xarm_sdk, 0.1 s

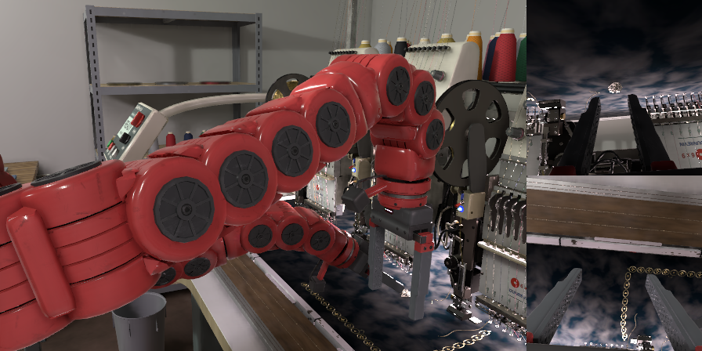R 692 -113 156, 0 0 -100, 0 100 0, 80. L 864 105 41, 81 0 -59, 0 100 0, 33. Camera 290 -592 472, 37 90 -23, 92 -39 0
right.set_servo_cartesian([691.8, -113.5, 156.0, 179.8, -0.1, 179.9])
right.set_gripper_position(850)
left.set_servo_cartesian([864.1, 105.0, 41.5, 179.8, 54.0, 179.8])
left.set_gripper_position(354)

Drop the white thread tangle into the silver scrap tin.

right.set_servo_cartesian([691.7, -113.7, 156.0, 179.9, 0.0, 179.8])
left.set_servo_cartesian([873.3, 106.2, 34.5, 179.6, 54.0, 179.6])
